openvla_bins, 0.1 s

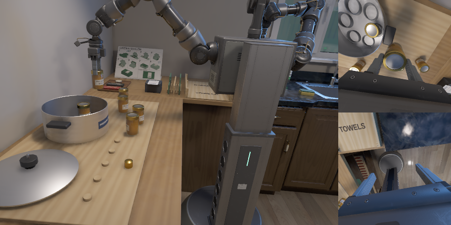R 557 -359 1450, -7 92 37, 100 5 6, 110. L -365 -209 1143, -7 92 38, -2 -38 93, 58. Base. Camera 508, 7 -93 -37

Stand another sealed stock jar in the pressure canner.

128 128 128 128 128 128 255 131 136 108 129 124 126 107 128 128 128
